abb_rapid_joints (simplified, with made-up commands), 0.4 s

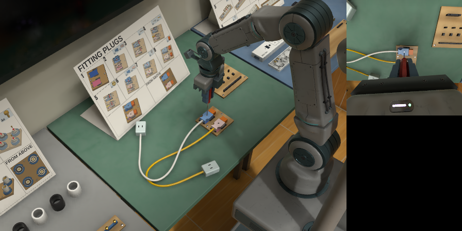R joints 0 12 -2 123 0 45 -6, 449 -14 881, 0 0 -100, 7 -100 0, 20. Torso joints 412. Base. Camera -127 784 1932, 44 -48 -76, -75 -66 -2
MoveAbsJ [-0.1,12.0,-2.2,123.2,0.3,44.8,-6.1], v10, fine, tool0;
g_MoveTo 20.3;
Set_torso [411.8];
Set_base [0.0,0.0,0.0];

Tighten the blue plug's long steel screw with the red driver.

MoveAbsJ [7.6,12.2,6.4,123.1,-2.0,44.8,-60.9], v100, fine, tool0;
g_MoveTo 14.4;
